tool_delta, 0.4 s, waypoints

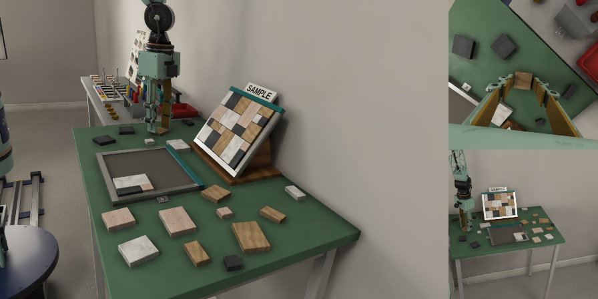R -198 347 1026, -1 100 0, 48 0 88, 60. Base. Camera 384, 3 38 92, 100 -8 0

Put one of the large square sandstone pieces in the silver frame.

R500500506500500500500 B500500500
